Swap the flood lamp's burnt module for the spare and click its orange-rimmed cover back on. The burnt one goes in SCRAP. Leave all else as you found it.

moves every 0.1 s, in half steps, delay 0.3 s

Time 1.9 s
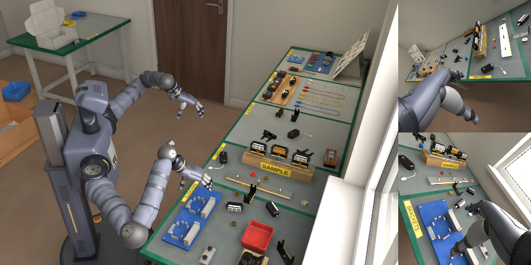C535 R498761520500600500599500514096t515488623i521606624m504606625r487607622l472604602e448749449 L488744626500600500401500486096t515512623i521394624m504394625r487393622l472396602e428725689

hold
R500496500 L500496500
R500484500e500484500 L500484500e500484500
R500466500e500466500 L500466500e500466500
R497454500e500456500 L499454498e500456500
R497448500e502456503 L497450500e502454499
R500448500e502454503 L500450500e502454499
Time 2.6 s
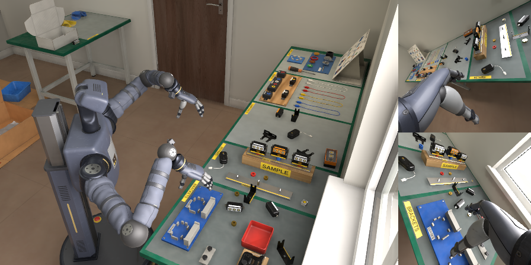C535 R498757520500600500599500514096t515488623i521606624m504606625r487607622l472604602e448746449 L489740626500600500401500486096t515512623i521394624m504394625r487393622l472396602e428722689

R501454502e501454502 L501452502e500454500
R500458500e499456498 L500456500e500456500
R500460500e499458498 L500458500e500458500
R500460500e500460500 L500460500e500460500
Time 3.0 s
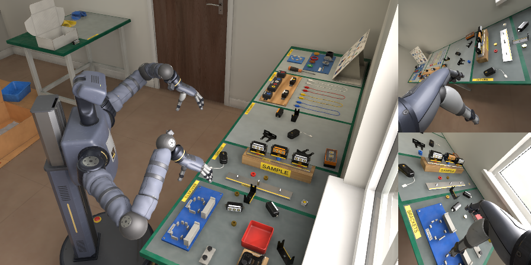C535 R498746520500600500599500514096t515488623i521606624m504606625r487607622l472604602e448736450 L488729626500600500401500486096t515512623i521394624m504394625r487393622l472396602e429711689

R500464500e499462498 L500464500e498462501
R500474500e495466497 L500476500e498468504
hold
hold
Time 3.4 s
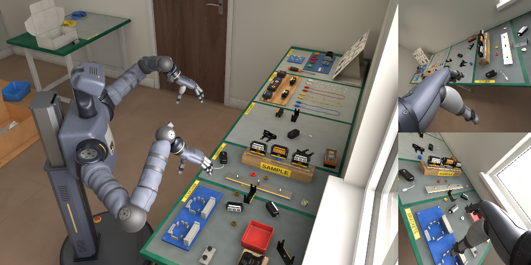C535 R498737520500600500599500514096t515488623i521606624m504606625r487607622l472604602e448727449 L489720626500600500401500486096t515512623i521394624m504394625r487393622l472396602e429702689

L500500500
hold
hold
B500500501
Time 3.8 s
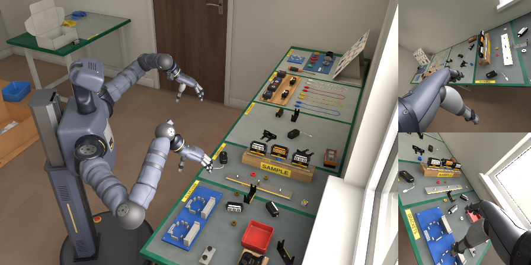C535 R498736520500600500599500514096t515488623i521606624m504606625r487607622l472604602e448724449 L488719626500600500401500486096t515512623i521394624m504394625r487393622l472396602e428700690

B503500506
B507500515
B511500526
L502502503 B515500536
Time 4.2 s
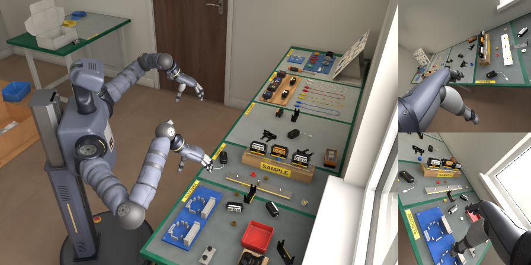C535 R498736521500600500599500514096t515488623i521606624m504606625r487607622l472604602e449724450 L488719627500600500401500486096t515512623i521394624m504394625r487393622l472396602e428700690

R501500504 B519501544
L500500503 B523501553
B526501559
R502500503 L500500503 B529502565
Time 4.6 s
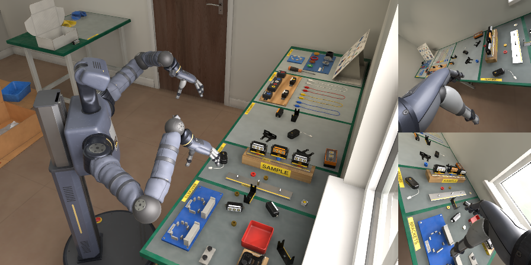C535 R508736535500600500597500524096t515488623i521606624m504606625r487607622l472604602e467724459 L488719639500600500403500476096t515512623i521394624m504394625r487393622l472396602e422700696

L500500503 B531502572
L498500504 B533502575
B534502577
B535503579
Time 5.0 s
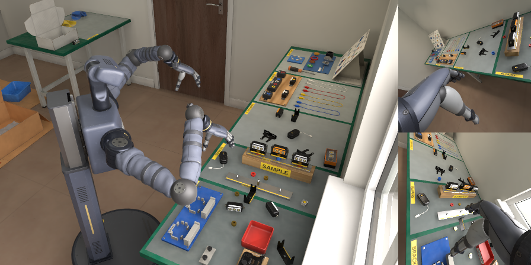C535 R524736566500600500590500543096t515488623i521606624m504606625r487607622l472604602e499724484 L483719664500600500410500457096t515512623i521394624m504394625r487393622l472396602e407700707

B535503580
B534503577
B533503574
B532502571
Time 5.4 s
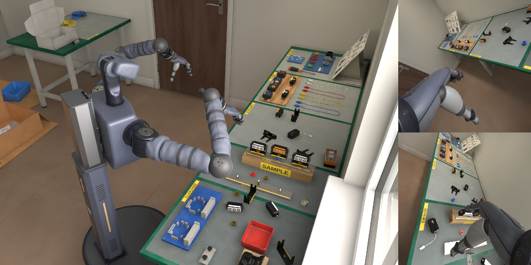C535 R535736607500600500577500564096t515488623i521606624m504606625r487607622l472604602e530724521 L471719692500600500423500436096t515512623i521394624m504394625r487393622l472396602e387700715

B529502566
B526502561
B524502554
B521501545
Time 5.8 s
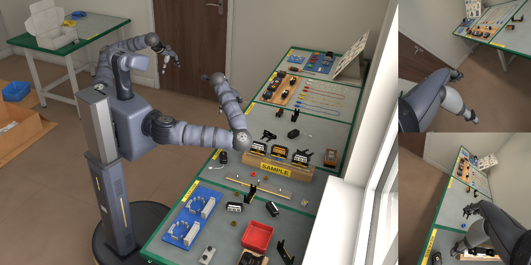C535 R536736645500600500561500579096t515488623i521606624m504606625r487607622l472604602e550724560 L455719715500600500438500421096t515512623i521394624m504394625r487393622l472396602e368700718

L502500499 B516501536
R502500496 B512501528
R501498494 B508501519
L500498497
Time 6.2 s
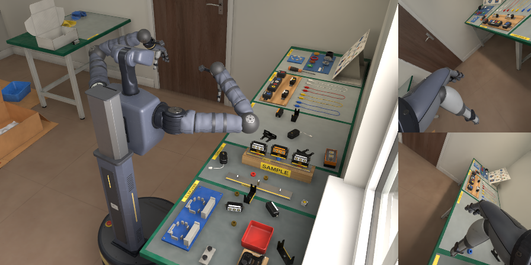C535 R532736671500600500549500587096t515488623i521606624m504606625r487607622l472604602e558724588 L442719728500600500451500413096t515512623i521394624m504394625r487393622l472396602e355700718

R500498497 L503498498 B502501499
B504501491
R502500499 B507501482
B511500473
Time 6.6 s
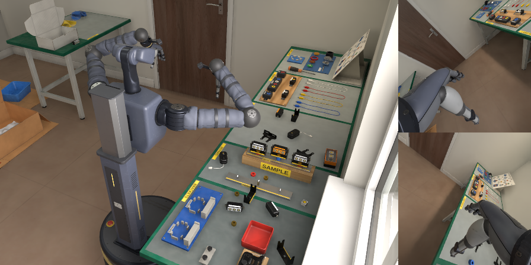C535 R530736675500600500547500588096t515488623i521606624m504606625r487607622l472604602e559724594 L439719730500600500453500412096t515512623i521394624m504394625r487393622l472396602e353700718

R503502500 B515500465
B518500457
R502500499 L504500499 B520500449
R500500497 B523499442
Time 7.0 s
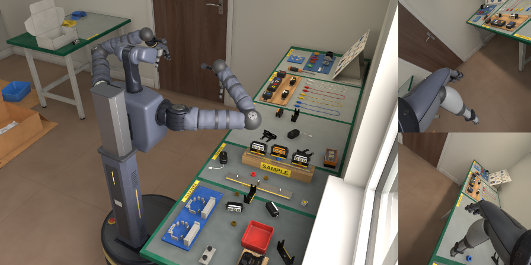C535 R538736671500600500553500585096t515488623i521606624m504606625r487607622l472604602e561724588 L450719732500600500447500415096t515512623i521394624m504394625r487393622l472396602e363700726

B526499435
B528499430
B530498424
R502500499 B532498419
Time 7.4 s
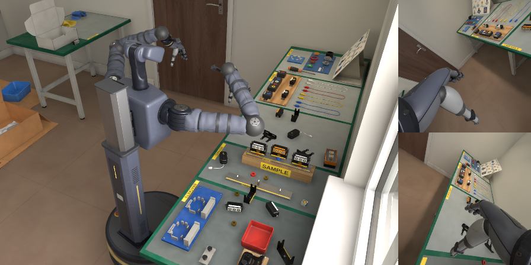C535 R553736660500600500565500576096t515488623i521606624m504606625r487607622l472604602e562724573 L476719733500600500435500424096t515512623i521394624m504394625r487393622l472396602e389700742

B533497417
B534497415
B535497413
B535497414
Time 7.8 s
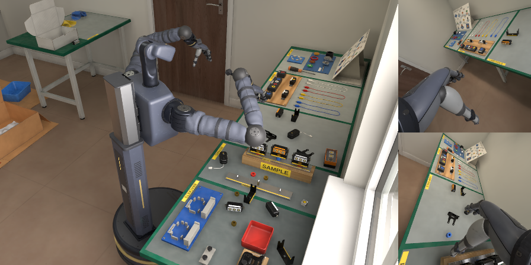C535 R570736640500600500581500559096t515488623i521606624m504606625r487607622l472604602e560724553 L512719729500600500419500441096t515512623i521394624m504394625r487393622l472396602e429700756

B535496414
L500500497 B535496415
B535496419
B534497423
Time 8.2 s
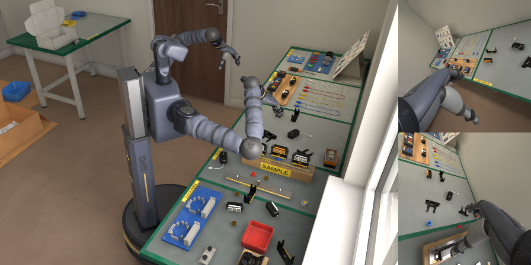C535 R584736612500600500593500537096t515488623i521606624m504606625r487607622l472604602e552724532 L550719714500600500407500463096t515512623i521394624m504394625r487393622l472396602e477700761

B532497426
B530497430
L497498500 B528497435
B526497442
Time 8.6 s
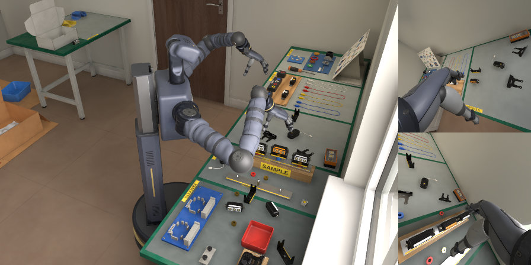C535 R590736584500600500599500513096t515488623i521606624m504606625r487607622l472604602e540724514 L582719691500600500401500487096t515512623i521394624m504394625r487393622l472396602e523700754

B523498448
B521498455
R498498504 L497498502 B518498460
B514498467
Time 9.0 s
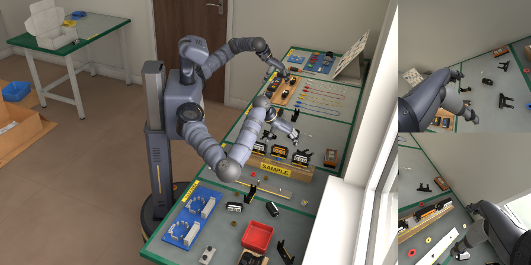C535 R591736562500600500600500494096t515488623i521606624m504606625r487607622l472604602e527724502 L603719667500600500400500506096t515512623i521394624m504394625r487393622l472396602e556700741

B511498475
R498498501 L497498502 B508499482
R500498503 L498500504 B504499489
hold
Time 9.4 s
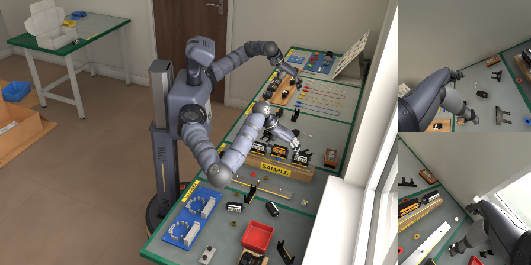C535 R589736550500600500599500484096t515488623i521606624m504606625r487607622l472604602e520724497 L612719653500600500401500516096t515512623i521394624m504394625r487393622l472396602e574700732

hold
L498498501
hold
hold
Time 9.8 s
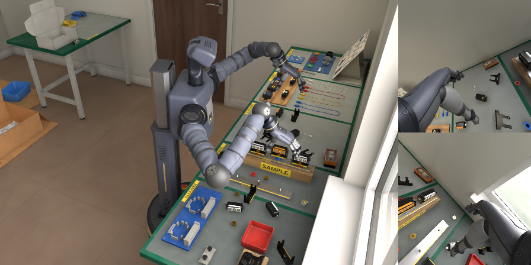C535 R589736548500600500598500482096t515488623i521606624m504606625r487607622l472604602e519724496 L613719652500600500402500518096t515512623i521394624m504394625r487393622l472396602e576700730

hold
R500500500
hold
hold
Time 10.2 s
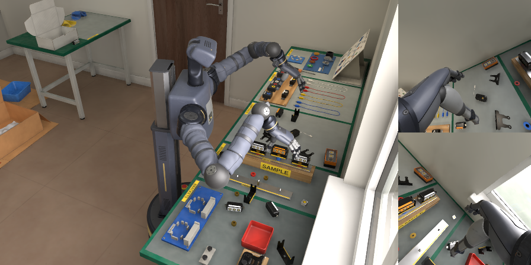C535 R589736548500600500598500482096t515488623i521606624m504606625r487607622l472604602e519724496 L613719651500600500402500518096t515512623i521394624m504394625r487393622l472396602e577700730

B500500500
Li501500500r500505501
Lm501500500r500528499l501515506
Li502500500m502500500r501560477l505546502
Lr502557452l507562477
Lr505531449l506545454
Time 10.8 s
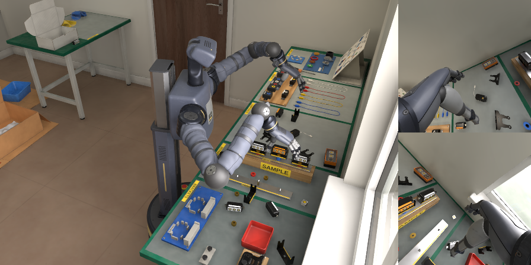C535 R589736548500600500598500482096t515488623i521606624m504606625r487607622l472604602e519724496 L613719651500600500402500518096t515512623i522395624m504394625r487404623l472400604e577700730

Ll504516459
Ll501501482
hold
Lr500500499l501500498
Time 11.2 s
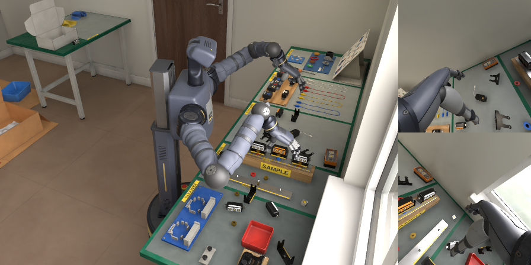C535 R589736548500600500598500482096t515488623i521606624m504606625r487607622l472604602e519724496 L613719651500600500402500518096t515512623i523394624m506394625r490460569l478462566e577700730

Ri501500500r500495501 Lr500500499
Rm501500500r500472499l501485506
Ri502500500m502500500r501440477l505454502 Ll500500499
Rr502443452l507438477
Rr505469448l506455454
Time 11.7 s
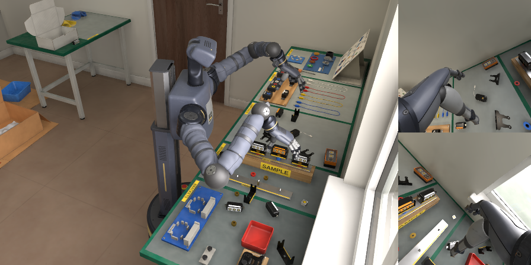C535 R589736548500600500598500482096t515488623i522605624m504606625r487596623l472600604e519724496 L613719651500600500402500518096t515512623i523394624m506394625r490460566l479461561e577700730

Rr502494470l504484459 Ll500499499
Rr500500493
Rr500500498l501500496
R505500503t500505501i500492501m500495500r500500498l501500498 L503504498t500495501i500508501m500505500
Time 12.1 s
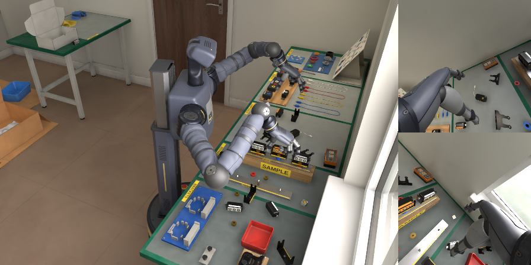C535 R589736548500600500598500482096t515488623i523606624m506606625r490540569l478538566e519724496 L613719651500600500402500518096t515512623i523394624m506394625r490460566l479461560e577700730

R521504514503500500500 L515514490496500501500
R541510526506502498500t500505501i501493500m500495500 L531530481491502502500t500495501i501507500m500505500
R565518541510504497500t500505500m500495500 L547548473488504504500t500495500m500505500
R581522551512504496500t500503500m501500500 L560558466484504505500t500496501i500501500m500501500
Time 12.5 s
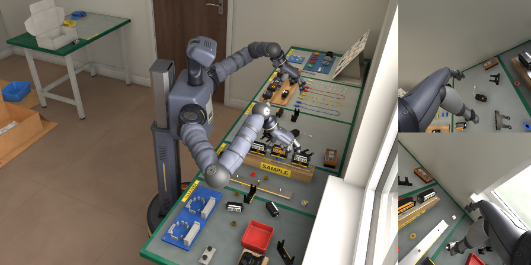C535 R590736549500600501598500482094t515492624i523598625m506602625r490540567l479539560e521725497 L615720650500600499402500518094t515508624i523402625m506398625r490460566l479461560e577701730

R589522555512504496500t500509501i500496501m500496500r500500499l500500499 L566564461481504505500t500484502i499507501m500507500r500500498l500500499
R590520556512504496500t500501500i500501500m500497500 L568566460480504503500t500499500i500500501m500502500r500499500l500501500
R590520556513504497500i500501500 L568566460480504503500i500498500r500500501
R589522555513504494500 L566564461480504503500r500500501e517542476
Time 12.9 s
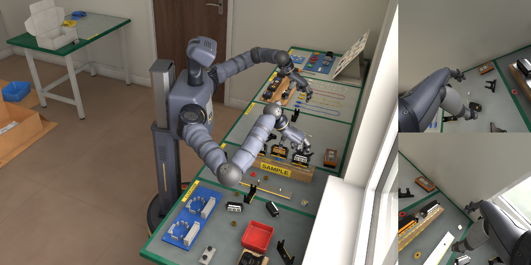C535 R607741559502600509598500479085t515498624i524595625m506599625r490540566l479539560e535728504 L627732642496599488402498521082t515500625i523406625m506402625r490460566l479461559e581710727

R589524555513504494500 L566566458480504503500l501500500e516538475
R587522556513504494500 L566566458480504503500
R590522556513504494500e551504559 L566566458481504505500
R590522556513504494500 L568566460481504505500
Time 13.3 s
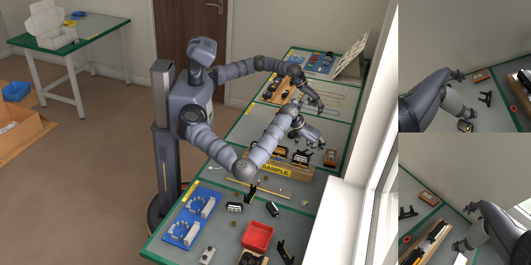C535 R627745572505598519597500476084t515497624i524596625m506596625r490540566l479539559e549732516 L641746633492596474403498525084t515502625i524404626m506403625r490460566l479461560e585719722

R590522556513504494500 L568566460480504503500
R589528555513504494500 L566566458480504503500
R584540551515506493500 L568566457480502503500
R572558543516506495500 L562568462481502502500
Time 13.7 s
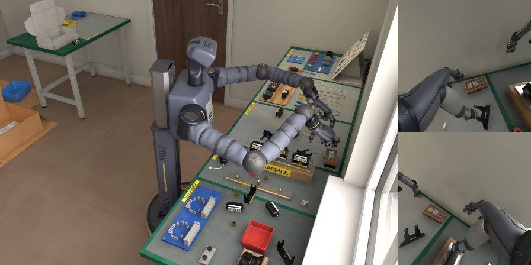C535 R647750585508596528596500474084t515497624i524596625m506596625r490540566l479539559e560733530 L656761623486591461404498529084t515503624i524404625m506403625r490460566l479461560e589729712

R549580527516504495500 L546576471481504502500
R527596515515504493500 L529572482484502502500
R511600504513506494500e483556501 L514556492491500502500
R502590499512504496500e482550496 L503534498
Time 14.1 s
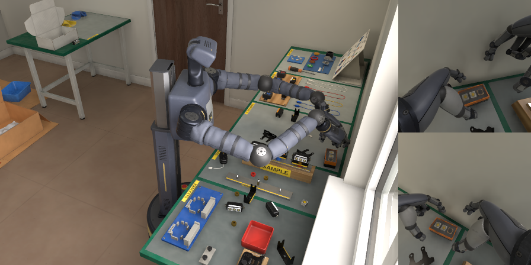C535 R662763595511592539596501471084t515497624i524596625m506596625r490540566l479539559e565739543 L668776615482584449405499532084t515503624i524404625m506403625r490460566l479461560e591740698

R499568496e486536498 L500516500
R499544498
R500518500
Rm500501500
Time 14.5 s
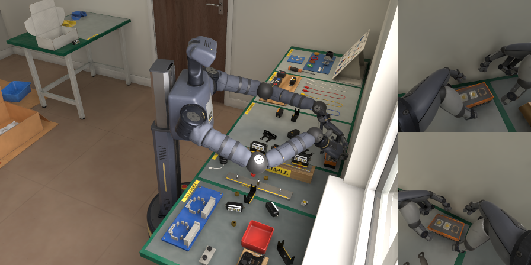C535 R663782595515588545595500468084t515497624i524596625m506596625r490540566l479539559e562750543 L670785614481582446405500532084t515503624i524404625m506403625r490460566l479461560e590745694

hold
hold
R504514505t500506500i500494500m500496500 L497506492t500495500i500505500m500505500
R506528511500502500500 L495514484
R507540515t500505500i500495500m500495500r500500501 L494522479t500496500i500505500m500505500
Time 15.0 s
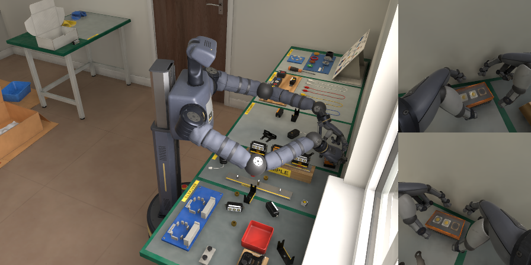C535 R663784595515588545595500468084t515497624i524596625m506596626r490540566l479539559e561751543 L670785614482582446405500532084t515503624i524404625m506403625r490460566l479461560e590745694

R506540518t500505500i500494500m500495500 L495526481t500496500i500505500m501505500
R506536518t500505500i500494500m500495500 L493524485t500496500i500505500m501505500
R504528518t500505500i500495500m500495500 L496520488t500496500i500505500m500505500
R502516509t500505500i500495500m500495500 L498510494t500496500i500505500m500505500
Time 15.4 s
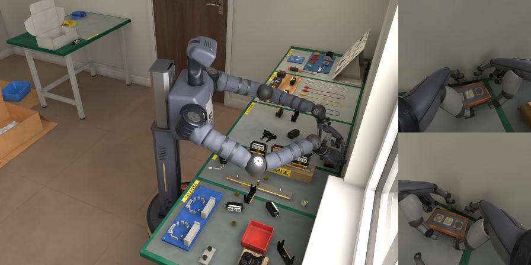C535 R665792598516588545594500467070t515504624i524588625m506590626r490540566l479539559e562754548 L669789610481582446405500532072t515497625i523410625m506410625r490460566l479461560e590747691

Rt500505500i500495500m500495500 Lt500496500i500505500m500505500
Rt500505500i500495500m500495500 Lt500496500i500505500m500505500
Rt500504500i500495500m500495500 Lt500496500i500505500m500505500
Rt500499500i499500500m500495500 Lt500496500i500505500m500505500
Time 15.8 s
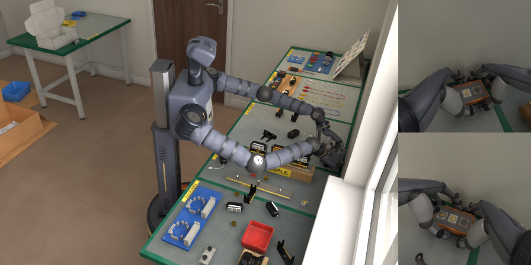C535 R666795600516588545594500467058t515510624i524581625m506585625r490540566l479539559e562755550 L668791609482582446405500532061t515492625i523417625m506416625r490460566l479461560e589748690

Rm500495500 Lt500496500i500501500m500505500
Rm500495500 Lt500496500m499500500
Rm500494500 Lt501482498i499509499m500509498r500500499l500499499
Lt503463490i499520496m499518494r500500497l500500498
Rt500509500i500496500m499495499r500500499 Lt505450481i498527493m499526491l501500497
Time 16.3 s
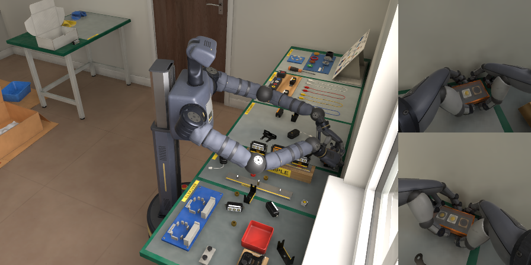C535 R666795600516588545594499467055t515510624i523581625m507581626r490540566l479539559e562755550 L668791608482582446405501532051t515487625i523421625m506421625r490460566l479461559e589748690

Rt502530495i499486498m499486496r500500497l500501498 Lr500500497l501500497
Rt504546485i499477495m498477492l501500497 Lt505449480i497528493m500527491r500500497
Rt505550481i498474494m499474491r500500497l501500497 Lr500500497l500500498
R501502502t505551480i498472493m499472490r500500497l501500498 Lr500500497l500500498
Rt505550480r500500497l500500498
Rr500500497l500500498 Lr500499497l500499498
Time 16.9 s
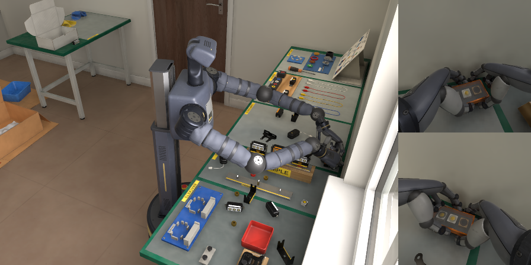C535 R666796600516588545595500467050t515514624i523579625m507579625r490540564l479539557e562755550 L668791608482582446405500532048t516485625i523422625m507422625r490460562l479461556e589748690

Rr500500497l500500498
hold
Rr499501498l500501498 Lr500499498l500499498
hold
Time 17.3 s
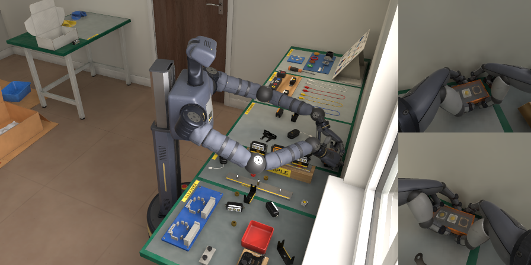C535 R665796600516588545594500467049t515515624i524579625m508579625r491540559l479539554e562755550 L668791608482582446405500532048t516485625i523422625m507422625r490459558l479460553e589748690

R501502502
Rr500501499l500501499 Lm498527490r499499499l500499499
R501506502 L498500497503500500500
R501510502 L498494497504500499500
R501514502r500501499l500501499 L499488498504500499500e507482505
R501516502 L500484497506500498500
R500520500 L500478497506502498500
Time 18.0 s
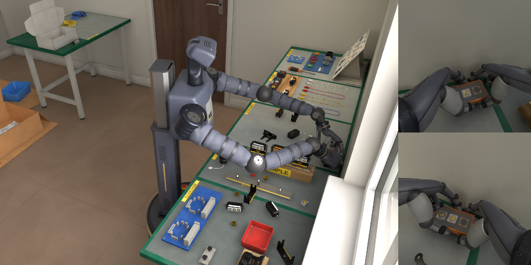C535 R666796600516588545594500467049t515514624i524578625m508579625r490541557l478541552e562755550 L668791608482583447405500532048t515485625i523422625m505422625r490458556l478458551e590747690

R500522500t505552479i497474493m498474491r500502499 L500474497506502498500
R498524501 L502472499506500498500
L502488503507500499500t504456485i499525494m500523492r500499499
R500522500 L505490503504500499500t502463489i500521495m501520494
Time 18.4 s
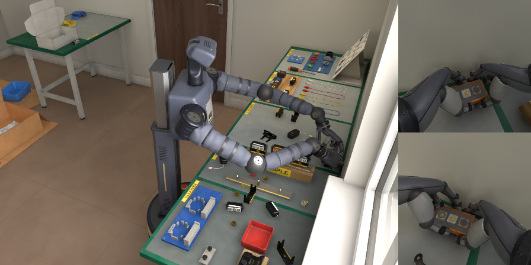C535 R666796600516588546595499468049t516513624i524577625m508578625r490542556l478542551e562755550 L668788608483585450405500532048t515485625i522422625m505422625r490458556l478458551e591743690

R500518500 L505492506
R500510500 L506492511
R500502500 L507492512498500501500
R500502500 L505496509t504457486i497522495m499522493
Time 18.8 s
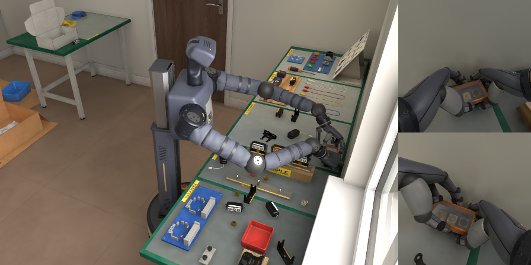C535 R666796600516588546595499468049t516514624i524578625m508578625r490543556l478542551e562756550 L668785609485587454405500532049t515486625i524422625m506422625r490457555l478458550e591741691

L501500504498500501500t505453483i497525494m498524492
L500500500t506449480i497527493m498527491
Lm499527490
R500502500t503540488i499480496m498480494 L501498502
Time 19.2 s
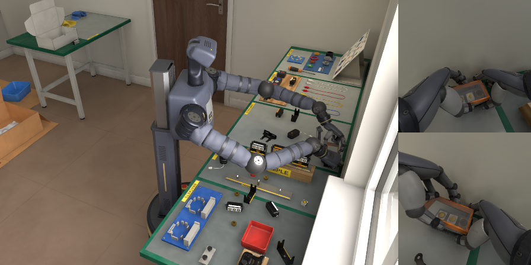C535 R666796600516588545595500468049t515514624i523578625m507578625r490543556l478542551e562755550 L669783611484587453405500532049t514486624i524423625m507422625r490457555l478458550e591741692

Rt501515498i500493499m499493498 L504490512
Rt500499500i500501500m500501500 L507480525498500501500t505451481i498526493m499525491
R500502500t500498500i499502500m500502500 L513472546496500501500t504459487i498522495m499521493
Rt500498500i499503500m500503500 L515468564t504462489i498520496m499519494
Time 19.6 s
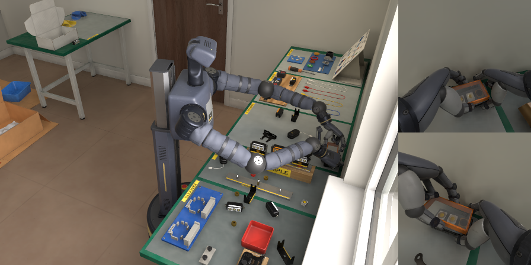C535 R666796600516588545595500468050t515514624i524578625m507578625r490543556l478542551e562755550 L669783611484587453405500532048t515486624i524423625m507423625r490457555l478458550e591741693

Rt500497499i500504500m500504500 L515472580496500501500
Rt500492499i500509500m500511500r500498504l500498504 L514476586
Rt500494500i501505500m499513500l500499503 L513484591497500502500t504459487i498521495m499520493
R500498500t500499500m499512500r500498507l501498506 L513488591494500502500t505455484i498524494m499523492e491494543
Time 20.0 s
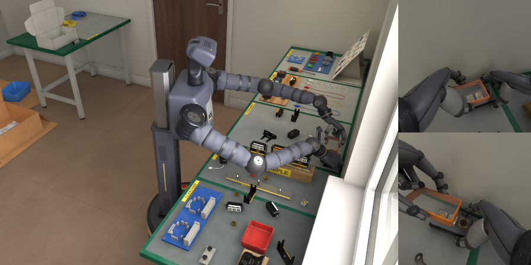C535 R666796600516588545595500467056t516510624i523581625m507580625r490543556l478542551e562755550 L672777622484585451405500532049t515486624i524423625m507422625r490457555l478458550e590739701

R498482494t500502501i500499500m498508501r500499504l500500503 L514492586494500502500t505451481i498527493m499525491
R497464490t500503500r500500504l500500503 L513494579494500502500t505449479i497528492m499526490
R497448487494500502500m500495500r500500502l500500502e510468484 L507496558
R497440492484500505500m501492500r500500502 L504496538
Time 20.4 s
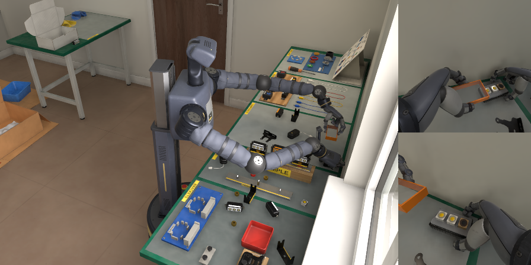C535 R665795600516588545594500467070t515505624i524587625m507593625r490541562l478540556e562755550 L675773642483583448405500532049t515486624i524423625m506422625r490457555l478458550e588738710

R500446503475500510500m501493500r500500502 L502496516
R504458512469498512500l501500501 L502498506t505452482i498526493m500525491
R505466516466498512500r500499501 Lt504459487i499522495m500521493
R505472516466500512500l500499501 Lt503463489i499520495m500519494
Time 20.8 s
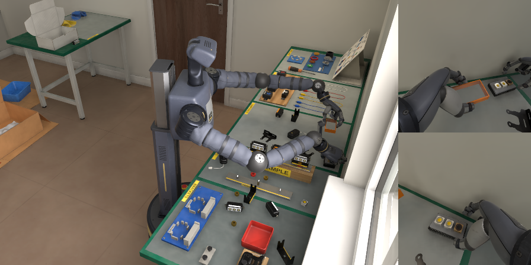C535 R665784598513592538594500467065t515507624i523586625m506589625r490541565l478540558e565747549 L676772653482582446405500532048t515486624i523422625m506422625r490457555l478458550e587738712

R504482515466500512500l500499501 Lm499519494
R504494512467500510500e515460564 Lt503462489i498520496
R502512506479500506500e511470540 Lt503459488i498521496m499520494
R501522502490500503500e502488519 Lt504455485i498524495m499523493
